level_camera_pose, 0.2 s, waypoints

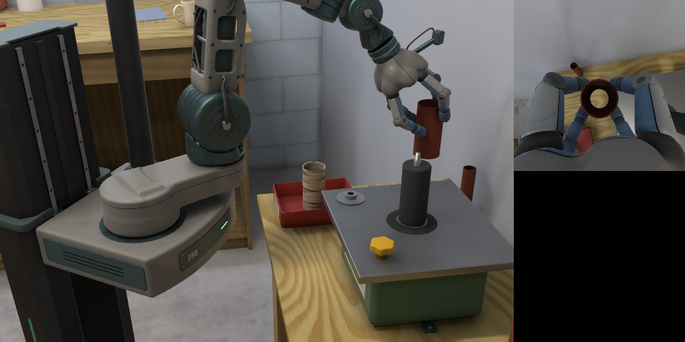R 336 431 1100, 57 82 -3, -63 41 -66, 55, tips 0 -36 157, 37 0 157, 0 38 158, -38 0 157. Base. Camera 712, -2 44 90, 100 4 0
R584608525557582497437541434055t500500500i500500500m500500500r500500500 B500500500

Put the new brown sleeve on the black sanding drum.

R580599515555583491431540440041t500505498i491500497m500490497r510500497
